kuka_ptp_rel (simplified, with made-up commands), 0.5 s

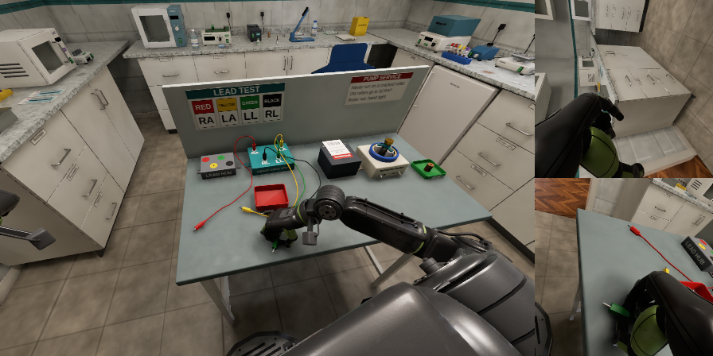R joints 2 53 -22 126 61 -61 1, 340 -179 -6, -12 15 -98, 74 67 1, 1, tips 18 34 105, 19 57 107, 6 44 68, -9 40 60, -21 40 54. L joints 79 65 -76 118 -146 86 -159, 515 374 202, 18 68 -71, -97 25 0, 47, tips 15 -4 123, 15 -89 124, 6 -43 74, -10 -40 66, -22 -39 59. Torso joints 447. Base. Camera 93 -34 558, 64 -30 -71, -42 -91 0

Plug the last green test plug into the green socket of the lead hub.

R: PTP_REL {A1 4.56, A2 2.71, A3 2.29, A4 4.56, A5 3.85, A6 -4.17, A7 2.33}
R: GRIP(0.5)
R: SET_thumb({thumb_x -0.8, thumb_y -5.8, thumb_z 2.6})
R: SET_index({index_x -0.9, index_y 4.8, index_z 4.1})
R: SET_middle({middle_x 0.1, middle_y 1.1, middle_z -3.6})
R: SET_ring({ring_x -0.1, ring_y 1.1, ring_z -1.8})
R: SET_little({little_x -0.5, little_y 1.5, little_z -1.9})
L: PTP_REL {A1 -0.01, A2 0.14, A3 0.02, A4 0.18, A5 0.00, A6 0.01, A7 0.06}
L: GRIP(47.2)
